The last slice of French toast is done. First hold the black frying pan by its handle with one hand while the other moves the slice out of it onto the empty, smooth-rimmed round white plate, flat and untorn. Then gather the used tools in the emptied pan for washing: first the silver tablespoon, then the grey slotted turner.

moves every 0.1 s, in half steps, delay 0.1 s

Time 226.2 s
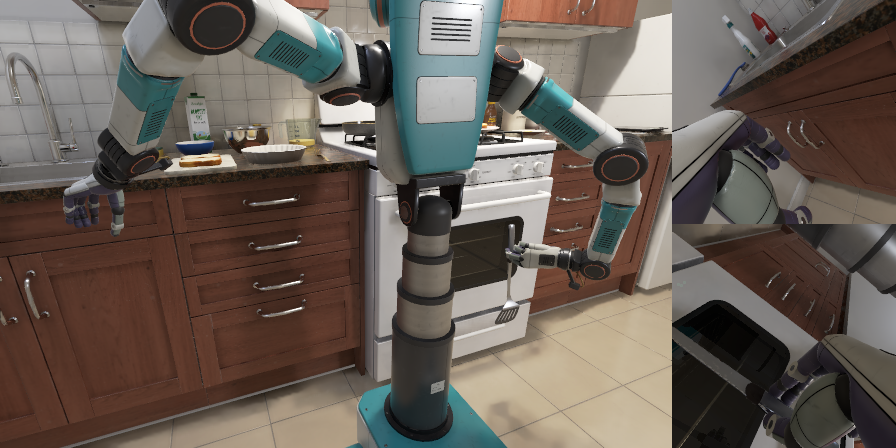C519 R641616511472507596404500472014t516532622i525561623m508561623r492529564l483531557e664533453 L377554423478597510590524464050t515485622i521420623m504420622r488419619l472418606e463467368

R500454500e502456490 L500454498e500458494
R500456500e502458492 L500456500e500460494
R500460500e500462494 L500460500e498464496
R500460498e498464494 L500462500e498464496
R500460498e498462492 L500460496e498464494
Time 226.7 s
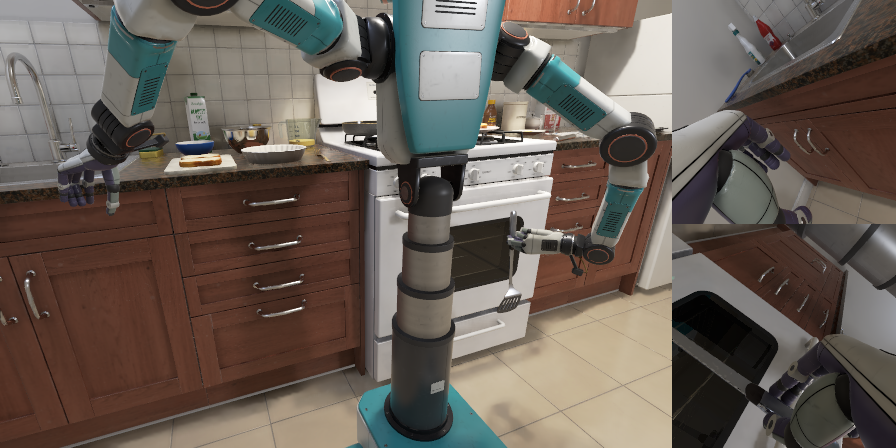C519 R641604511472508596404500472014t516532622i525561623m508561623r492529564l483531557e664521451 L377542423478597510590524464050t515485622i521420623m504420622r488419619l472418606e463456367

R500462500e498464494 L500462500e500466494
R500466502e496468496 L500466500e498470494
R500472500e492474498 L500472498e498476494
R500478500e494480498 L500478498498500500500e498482496
R500486500e496488496 L500486500
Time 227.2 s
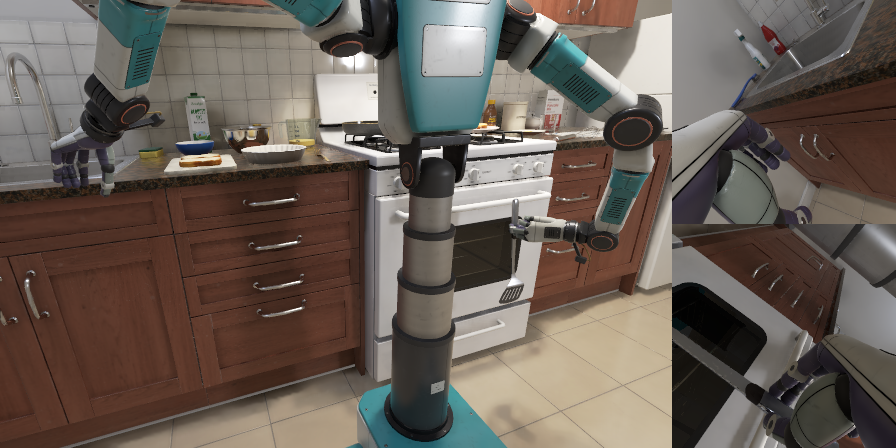C519 R641595510472508596404500472014t516532622i525561623m508561623r492529564l483531557e663513449 L377533422478597510590524464050t515485622i521420623m504420622r488419619l472418606e463448365

R500492500 L500492502
R500496498 L500496502
hold
hold
hold
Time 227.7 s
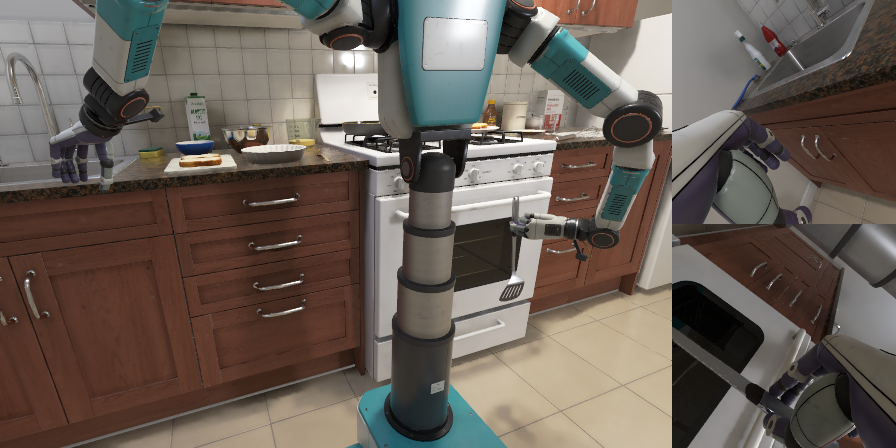C519 R641593510472508596404500472014t516532622i525561623m508561623r492529564l483531557e662511449 L377531423478597509590524464050t515485622i521420623m504420622r488419619l472418606e462446365

Re506494508
Re516488522
Re522486532
Re520486534
R500498500e518488536
